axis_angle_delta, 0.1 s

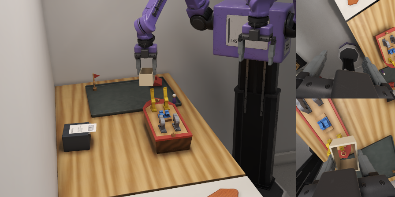R 471 -339 1086, 0 -1 -100, 38 -92 1, 59. L 585 175 1246, 0 0 -100, 0 -100 0, 94. Base. Camera 1987 565 1739, -79 -47 -41, -49 87 -4

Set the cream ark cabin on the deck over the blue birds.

right position: 3.3 7.1 -2.8; rotation: 0.04 0.00 1.00 11.5; gripper: 4.0
left position: 0.0 0.0 0.0
base: 0.0 0.0 0.0
